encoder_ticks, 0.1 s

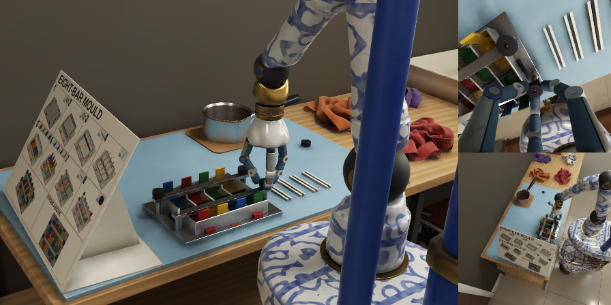R joints -13 6 -14 136 1 39 146, 361 -4 77, 0 -1 -100, -85 -53 0, 21, tips 0 -18 146, 17 10 147, -14 10 146. Torso joints 446. Base. Camera -595 789 701, 74 -53 -41, -57 -82 4
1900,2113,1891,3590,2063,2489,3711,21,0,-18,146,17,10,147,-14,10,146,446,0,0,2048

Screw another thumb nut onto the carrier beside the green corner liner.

1889,2115,1880,3586,2065,2493,3851,6,0,-9,141,1,3,139,-1,0,139,446,0,0,2048
